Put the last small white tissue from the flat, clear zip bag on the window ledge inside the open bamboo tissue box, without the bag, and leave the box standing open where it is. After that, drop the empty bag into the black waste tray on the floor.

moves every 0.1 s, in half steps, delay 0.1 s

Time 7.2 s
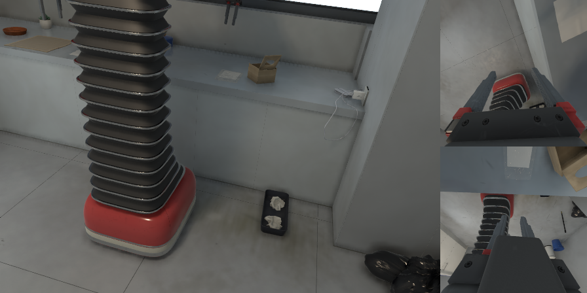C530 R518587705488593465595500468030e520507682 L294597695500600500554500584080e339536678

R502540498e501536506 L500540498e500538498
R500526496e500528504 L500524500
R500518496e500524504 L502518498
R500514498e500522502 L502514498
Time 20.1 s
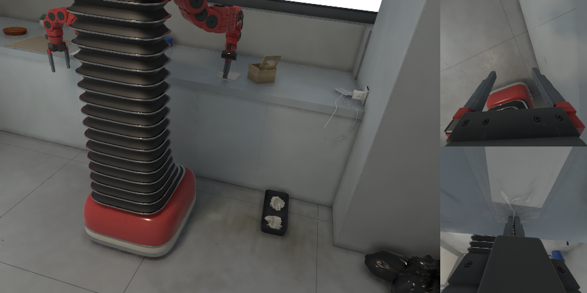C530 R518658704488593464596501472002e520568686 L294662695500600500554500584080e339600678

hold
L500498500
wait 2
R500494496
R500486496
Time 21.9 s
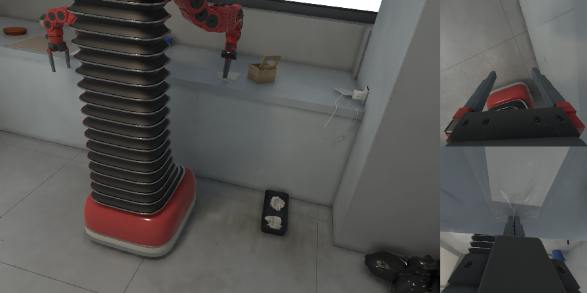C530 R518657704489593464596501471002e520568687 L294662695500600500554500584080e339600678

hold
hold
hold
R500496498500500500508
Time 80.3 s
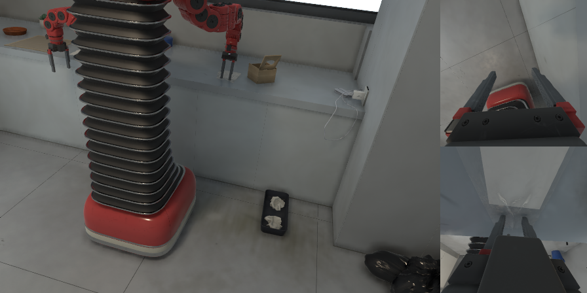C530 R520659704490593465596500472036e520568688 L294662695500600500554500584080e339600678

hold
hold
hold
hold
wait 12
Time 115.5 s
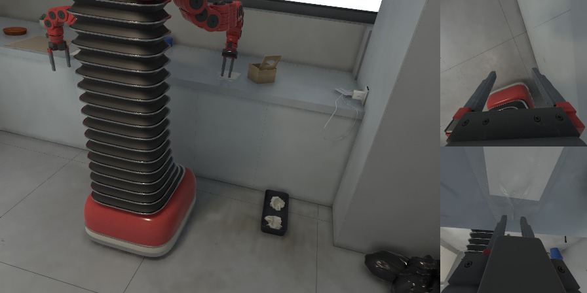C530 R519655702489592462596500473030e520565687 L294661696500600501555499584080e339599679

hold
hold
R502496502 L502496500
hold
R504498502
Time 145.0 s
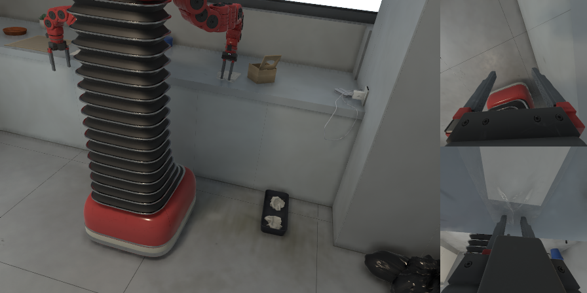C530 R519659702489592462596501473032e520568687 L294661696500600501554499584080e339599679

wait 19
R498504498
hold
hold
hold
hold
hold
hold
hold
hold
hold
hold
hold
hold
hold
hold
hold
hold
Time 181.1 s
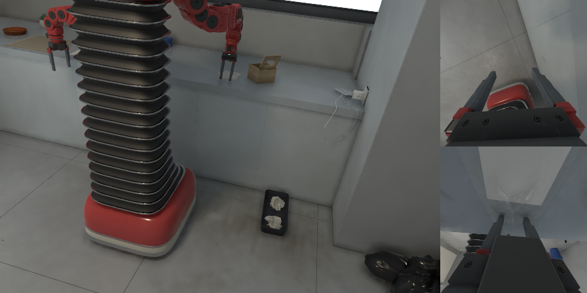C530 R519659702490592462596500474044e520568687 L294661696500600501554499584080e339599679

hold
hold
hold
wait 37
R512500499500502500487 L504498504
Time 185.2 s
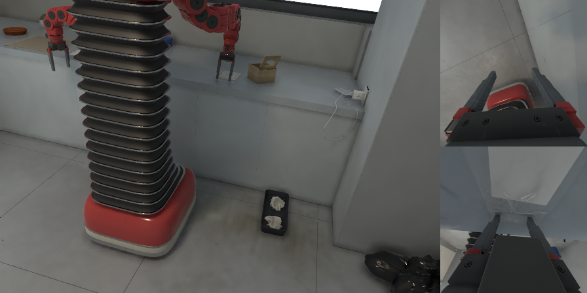C530 R516659701490591460597500476068e518569688 L293661695500600501554499584080e339599678

R514500501 L507498505
L506500503
R521500506
hold
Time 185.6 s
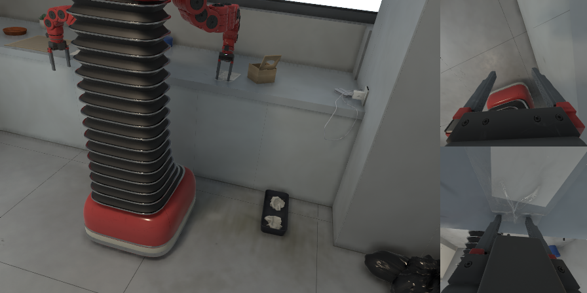C530 R515659700490590458597500476054e518569688 L295661696500600501555499584080e340599679

hold
hold
R517500509
hold
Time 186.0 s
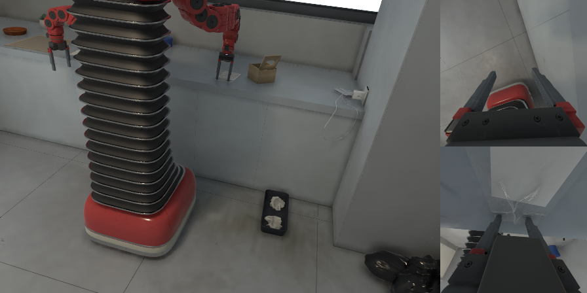C530 R515659700490590458597500476054e518569688 L294661696500600501555499584080e340599679

R519500508
hold
hold
hold
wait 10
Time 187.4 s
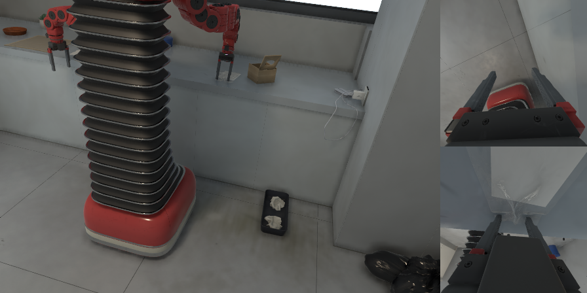C530 R515659700490590458597500476054e518569688 L294661696500600501554499584080e339599679

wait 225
R519496506
R519492506
R519488506
R519482506
R519476506
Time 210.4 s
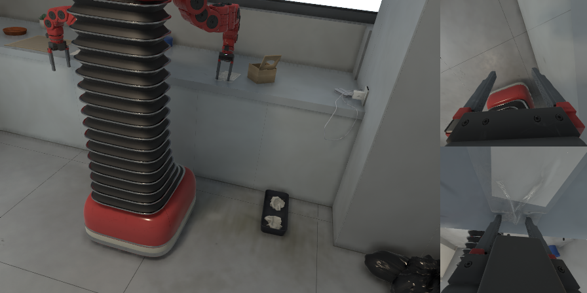C530 R515659700490590458597500476054e517568688 L294661696500600501554499584080e339599679

R519470508
R514468505
R510470503
R506472499
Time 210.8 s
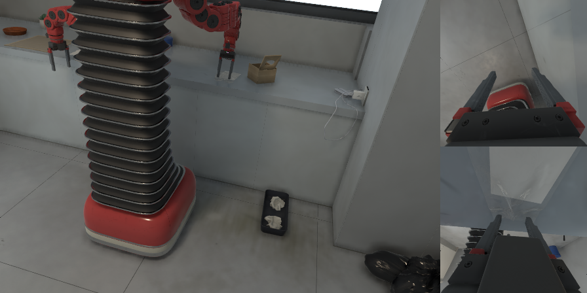C530 R517655700490591460597500475054e519564687 L294661696500600501554499584080e339599679

R504476500
R502484500
hold
hold
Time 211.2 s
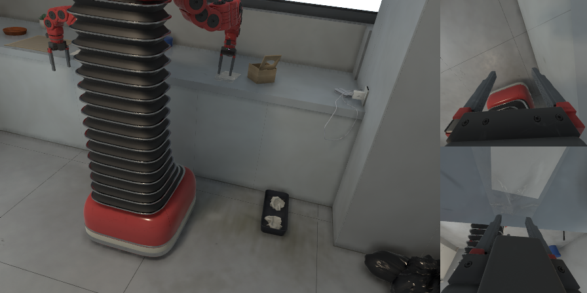C530 R517651700490591460597500475054e519562687 L294661696500600501554499584080e339599679

hold
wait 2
R502494500
R504494500
hold
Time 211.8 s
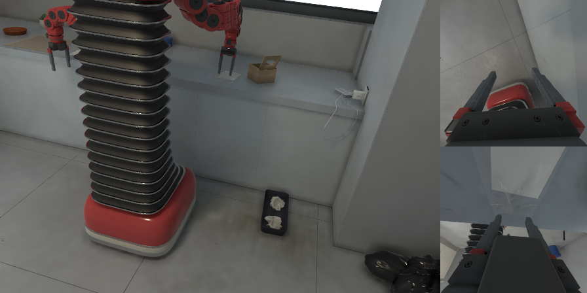C530 R518651701490591460597500475054e519562687 L294661696500600501554499584080e339599679

hold
hold
R498504502502498500468
R496508504504496500500
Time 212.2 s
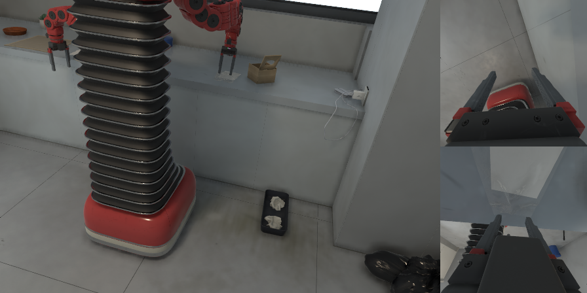C530 R518651701490591460597500475054e519562687 L294661696500600501554499584080e339599679

R495512507506496499500
R496512504504496500500
R496514500
R498516498
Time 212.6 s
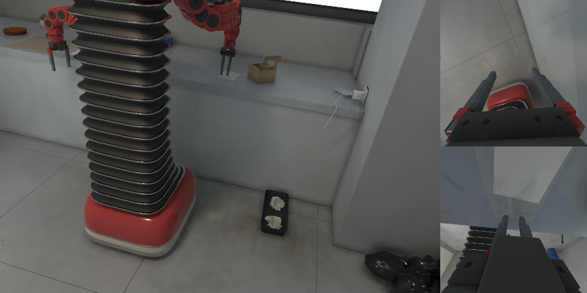C530 R517654702491592462597500478022e518563687 L294661696500600501554499584080e339599679

R500516498
R500514498
R500510498
R500508498
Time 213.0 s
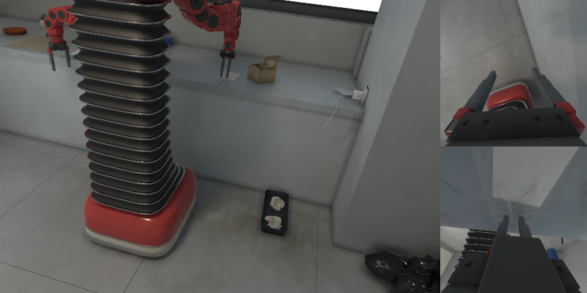C530 R517657702491592462597500478022e518565688 L294661696500600501554499584080e339599679

R500506498
R500506498
R500504500
R502504500
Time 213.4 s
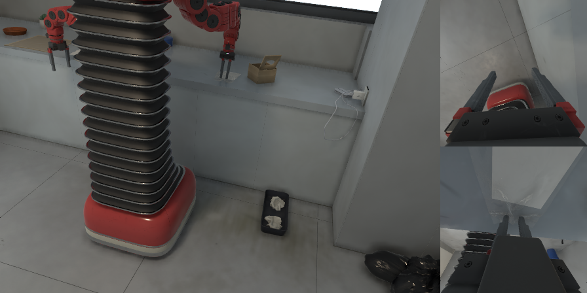C530 R517658702491592462597500478022e518567688 L294661696500600501554499584080e339599679

hold
hold
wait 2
R500498498502500500478
hold
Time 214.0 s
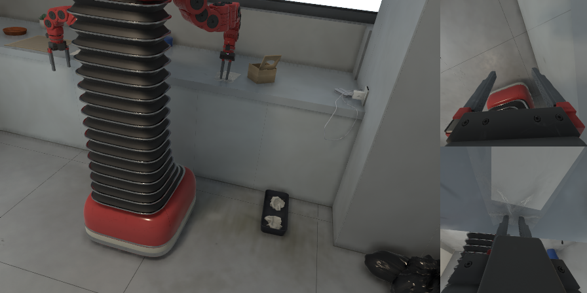C530 R517659702491592462597500478022e518567688 L294661696500600501554499584080e339599679

hold
hold
hold
hold
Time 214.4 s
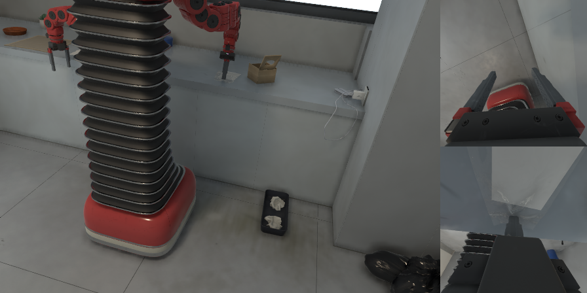C530 R517659702491592463597500478000e518566687 L294661696500600501554499584080e339599679

hold
hold
hold
R500498498500500500524
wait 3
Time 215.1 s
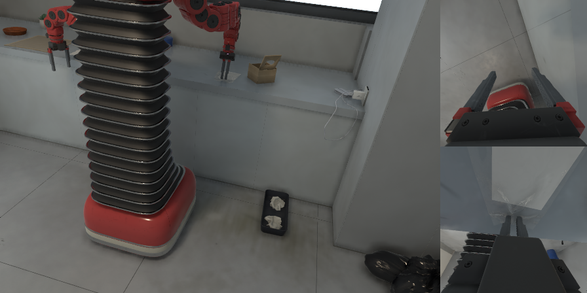C530 R517659702491592462597500478024e518567688 L294661696500600501554499584080e339599679

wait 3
R500500498
R500502498
R500502498
R502502498
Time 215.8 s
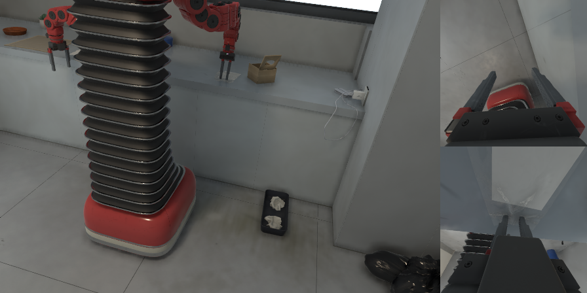C530 R517659702491592462597500478024e518567688 L294661696500600501554499584080e339599679

hold
hold
R500500500
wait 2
R500500498500500500490
R500500498500500500490
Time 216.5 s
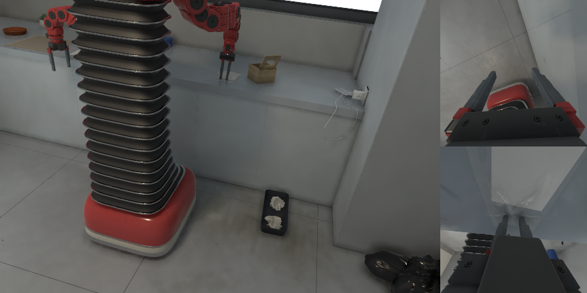C530 R517659702491592462598500478024e518567688 L294661696500600501554499584080e339599679

R500500498500500500490
R502500498500500500493
hold
R500500498500500500497
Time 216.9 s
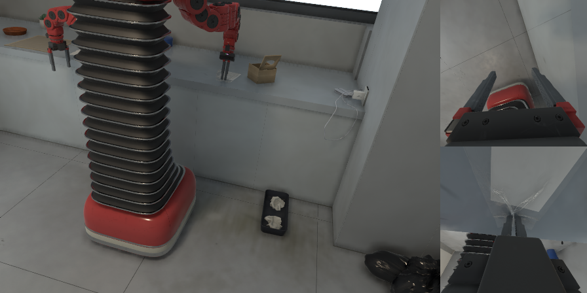C530 R517659702491592462598500478005e518567688 L294661696500600501554499584080e339599679

hold
R500500500502500500504
hold
hold
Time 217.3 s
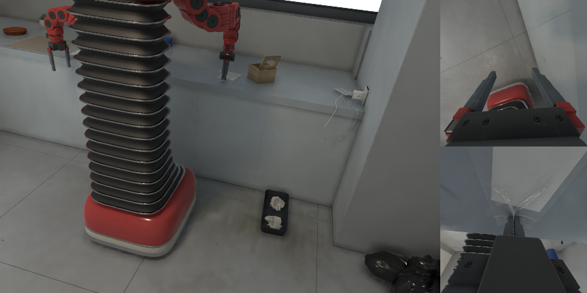C530 R517659702492592462598500478002e518567688 L294661696500600501554499584080e339599679

R500500498500500500500
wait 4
R502496498
R500492498
R500488498
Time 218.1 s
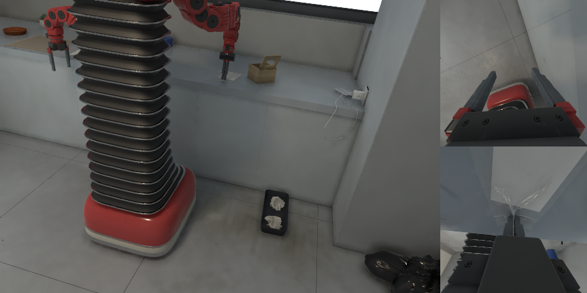C530 R517659702492592462598500478002e518567688 L294661696500600501554499584080e339599679

R500484498
R500480498
R500474498
R500468498
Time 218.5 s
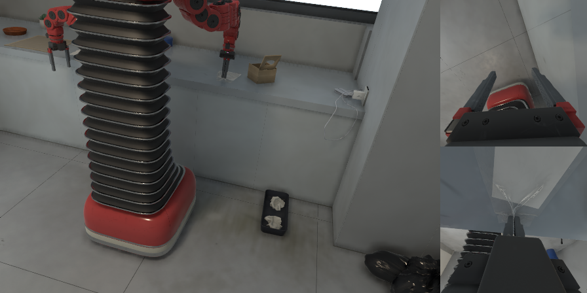C530 R517655702492592462598500478002e517564687 L294661696500600501554499584080e339599679

R500464498
R500462498
R502460498
R502462496e505486491
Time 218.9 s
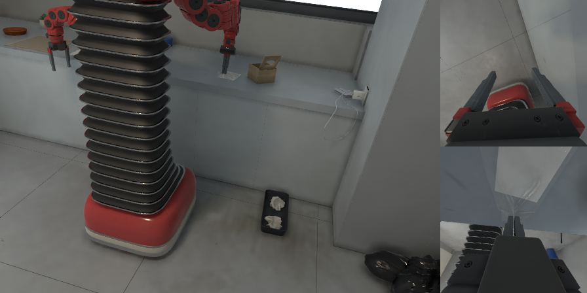C530 R517649702492592463598500478002e517559686 L294661696500600501554499584080e339599679

R500468496
R498480498
hold
R500498498
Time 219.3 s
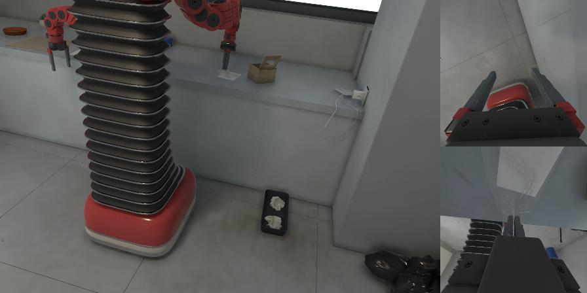C530 R517645702492592463598500478002e518557685 L294661696500600501554499584080e339599679

hold
hold
hold
R468486507500498500500
R437478518500494500500
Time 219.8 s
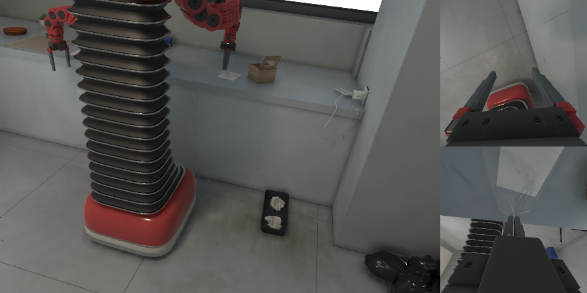C530 R517645702492592462598500478002e517557685 L294661696500600501554499584080e339599679

R414478524502492500500
R410488524502490500500
R408500526502490500500
R408508528502490500500
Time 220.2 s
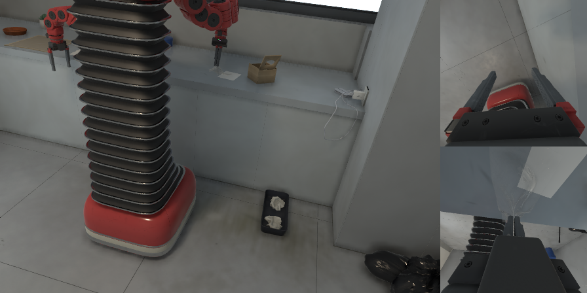C530 R501642707494593463599499484002e506557689 L294661696500600501554499584080e339599679

R412518526502492502500
R418526523502492502500
R432536520502494500500
R443542515502496500500
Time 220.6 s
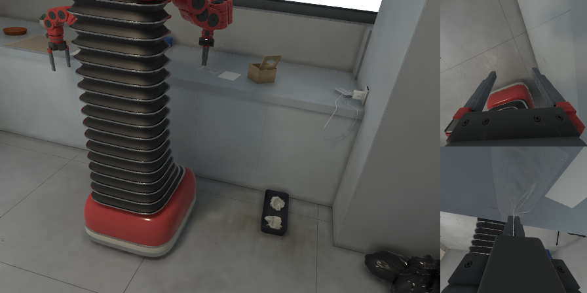C530 R484646712496593463599500489002e494562694 L294661696500600501554499584080e339599679

R459550510502496500500
R472550507
R486534503
R494514501
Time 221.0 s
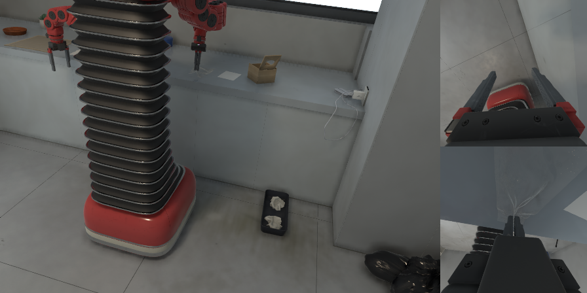C530 R477655714497593463600500491002e488568697 L294661696500600501554499584080e339599679

hold
hold
hold
R508486499500500500540
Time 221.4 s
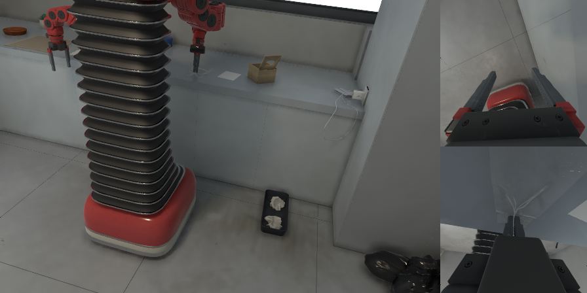C530 R476656714497593463600500491002e488568697 L294661696500600501554499584080e339599679

R516474503500500500540
R535462505502502500540
R551460507504504500540
R573464511508510499538
